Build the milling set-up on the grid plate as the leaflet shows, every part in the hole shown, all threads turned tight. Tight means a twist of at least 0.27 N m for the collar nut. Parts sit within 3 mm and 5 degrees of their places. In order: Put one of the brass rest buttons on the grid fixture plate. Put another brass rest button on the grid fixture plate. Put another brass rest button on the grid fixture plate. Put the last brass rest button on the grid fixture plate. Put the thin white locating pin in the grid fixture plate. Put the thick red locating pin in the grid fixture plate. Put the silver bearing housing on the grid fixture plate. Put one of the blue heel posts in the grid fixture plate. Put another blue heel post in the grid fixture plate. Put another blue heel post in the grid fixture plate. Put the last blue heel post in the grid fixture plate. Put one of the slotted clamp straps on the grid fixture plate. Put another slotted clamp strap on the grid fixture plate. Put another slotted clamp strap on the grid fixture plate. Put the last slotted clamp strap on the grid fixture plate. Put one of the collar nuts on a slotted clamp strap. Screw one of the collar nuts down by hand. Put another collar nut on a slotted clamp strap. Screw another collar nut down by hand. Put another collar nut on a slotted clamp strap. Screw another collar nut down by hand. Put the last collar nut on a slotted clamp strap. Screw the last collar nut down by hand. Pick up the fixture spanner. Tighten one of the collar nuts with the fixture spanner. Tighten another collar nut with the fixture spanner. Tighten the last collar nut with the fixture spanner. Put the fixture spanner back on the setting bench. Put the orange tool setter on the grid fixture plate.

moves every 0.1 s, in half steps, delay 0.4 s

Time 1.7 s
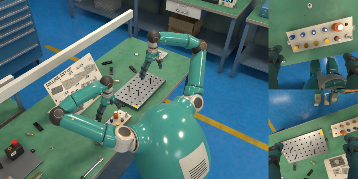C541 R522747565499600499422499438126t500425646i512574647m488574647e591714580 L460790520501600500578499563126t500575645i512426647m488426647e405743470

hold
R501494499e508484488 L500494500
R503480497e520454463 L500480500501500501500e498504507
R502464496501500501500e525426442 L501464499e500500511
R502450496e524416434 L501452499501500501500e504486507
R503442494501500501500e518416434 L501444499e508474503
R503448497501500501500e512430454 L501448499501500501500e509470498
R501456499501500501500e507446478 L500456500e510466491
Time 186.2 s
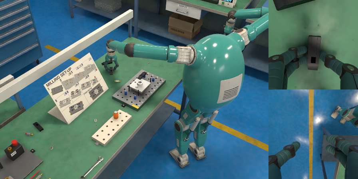C541 R686792725500600500448500415056t500463645i512535647m488535646e746713686 L453828675495600499600505506024t500521645i512479646m488481647e493743616

Lt500494498i500504498m500506498
Lt500487496i500507497m500511497
Lt500483493i500511495m500514495
Lt500484494m500512496
Lm500512496
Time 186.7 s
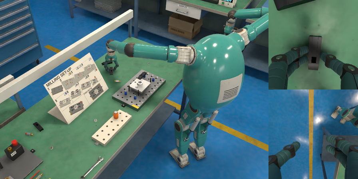C541 R686792725500600500448500415056t500463645i512535647m488535646e746713686 L453828675495600499600505506024t500523646i512483647m488481647e493743616

Li500511496
hold
L500496500
L500476500
L500450500
L503422497500498500500
L504406490501492499500
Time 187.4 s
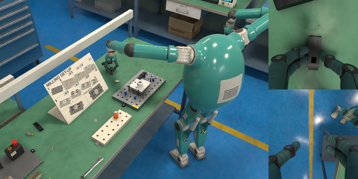C541 R686792725500600500448500415056t500463645i512535647m488535646e746713686 L453828675495600499600505506019t500520645i512484646m488484646e493743616

L514414469501470499500
L527438448501448499500
L531466438501438496500
L531486435501434496500
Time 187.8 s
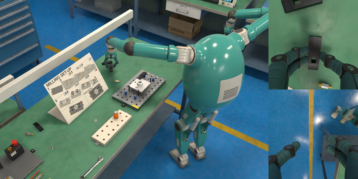C541 R686792725500600500448500415056t500463645i512535647m488535646e746713685 L453818675495600499600505507020t500520645i512484646m488483646e492737613

L533498434500432497500
L533500434500432497500
L533500434500434497500
L533500434501434499500
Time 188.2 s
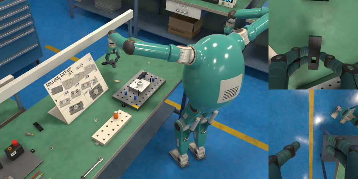C541 R686792725500600500448500415056t500463645i512535647m488535646e746713685 L458803666496600500592504540019t500520645i512484646m488483646e491727600

L531498435501432499500
L531498435500432497500
L534500435499434496500
L534500435500434497500
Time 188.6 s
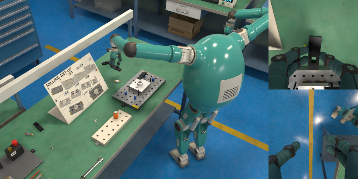C541 R686792725500600500448500415056t500463645i512535647m488535646e746713686 L465803651498600499560502580019t500520645i512484646m488483646e493722585

L533500434499432499500
L533500434497432497500
L531500435497434497500
L531498435499434499500m500513495e535482451
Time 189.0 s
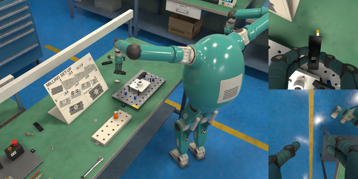C541 R686792725500600500448500415056t500463645i512535647m488535646e746713685 L472803636500600499513501599019t500520645i512484646m488483646e497717571

L533500436499434499500e537484449
L533504436497436497500
L527508445497446497500
L518512462497460500500
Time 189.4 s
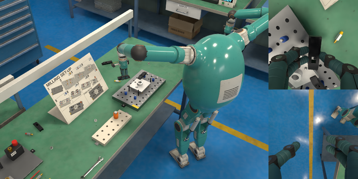C541 R686792725500600500448500415056t500463645i512535647m488535646e746713685 L480803621502600498462502593019t500520645i512484646m488483646e504711560

L509508480497478500500
L503502494
hold
hold
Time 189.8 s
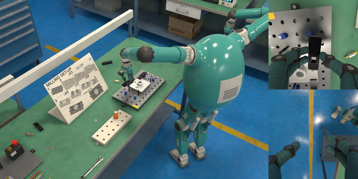C541 R686792725500600500448500415056t500463645i512535647m488535646e746713686 L486804608504600498424504565019t500520645i512484646m488484646e512707551

hold
hold
hold
L500496500
hold
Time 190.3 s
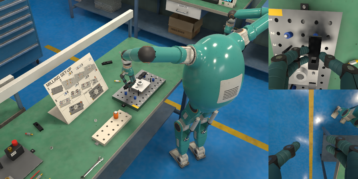C541 R686792725500600500448500415056t500463645i512535647m488535646e746713686 L488806605504600497419505558019t500520645i512484646m488484646e513707550

L500498500
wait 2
L500504500
L500508500500498500500
L500506500
L499504501
L500504500
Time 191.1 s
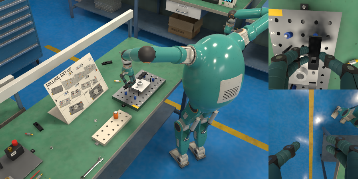C541 R686792725500600500448500415056t500463645i512535647m488535646e746713686 L488805605504600498419505558019t500520645i512484646m488484646e513706550

L500504500
L500504500
L500504500
L500506500
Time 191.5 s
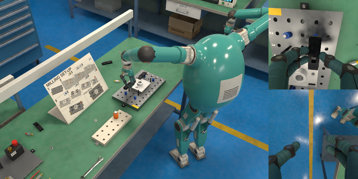C541 R686792725500600500448500415056t500463645i512535647m488535646e746713686 L487807605504600498418505557019t500520645i512484646m488484646e512707550

L500508500
L500510500
L500510500
L500508500
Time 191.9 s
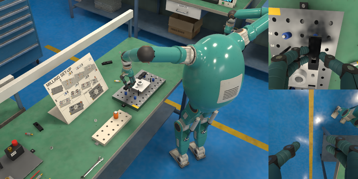C541 R686792725500600500448500415056t500463645i512535647m488535646e746713686 L487808605504600498418505557019t500520645i512484646m488484646e512707551

L500508500
L500508500i500510497m500514495
L500508500
L500506500
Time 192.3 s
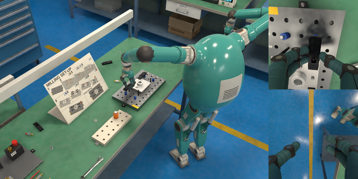C541 R686792725500600500448500415056t500463645i512535647m488535646e746713686 L487810605504600498418505557019t500520645i512484646m488484646e511708552

L500504500
L500502500
L500502500
L500504500
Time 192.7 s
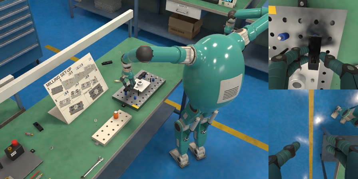C541 R686792725500600500448500415056t500463645i512535647m488535646e746713686 L487813605504600498418505557019t500520645i512484647m488484646e510708553

L500498500
L500496500
hold
hold
hold
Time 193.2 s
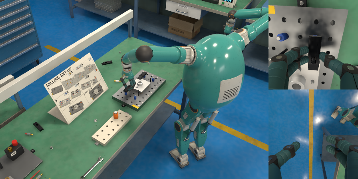C541 R686792725500600500448500415056t500463645i512535647m488535646e746713686 L487813605504600498418505557019t500520645i512484647m488484646e510708553

hold
Lt500487496i500509497m500512496
L499496501501500501500t500494499i500504499m500505499
Lt500501500i500499500m500499500
L500498500t500502500i500498500m500498500
Lt500503499i500497499m500497499
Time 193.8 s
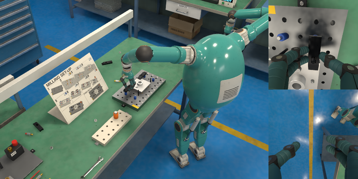C541 R686792725500600500448500415056t500463645i512535647m488535646e746713686 L487813605504600498418505557019t500520645i512484647m488484646e510708553

Lt500503500i500496500m500496500
Lt500508500i500490500m500490500
Lt500505500
Lt500504500
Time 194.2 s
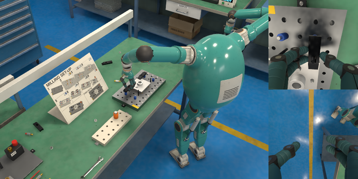C541 R686792725500600500448500415056t500463645i512535647m488535646e746713686 L487812605503600498418504557024t500523645i512482647m488482647e510708553

hold
hold
hold
hold
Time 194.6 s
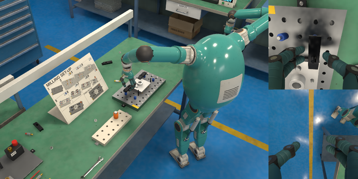C541 R686792725500600500448500415056t500463645i512535647m488535646e746713686 L487812605504600498418504557039t500529645i512473647m488473646e510708553

hold
L501502499
L501504499
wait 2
L500474500
L500450500
L501446499503500503500
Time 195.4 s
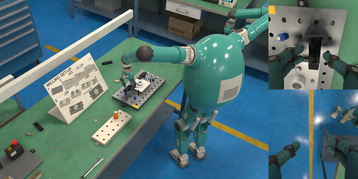C541 R686792725500600500448500415056t500463645i512535647m488535646e746713686 L487813605503600498418504557041t500530645i512471647m488471646e510708553

L501456499503500506500
L501476499501500504500
L500494500501500501500
hold
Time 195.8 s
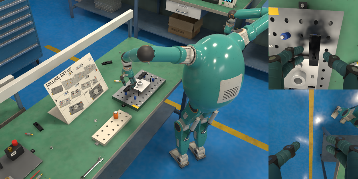C541 R686792725500600500448500415056t500463645i512535647m488535646e746713686 L487807605503600498418504557041t500530645i512471647m488471646e513706551

L500500500
hold
B501501504
B502504512
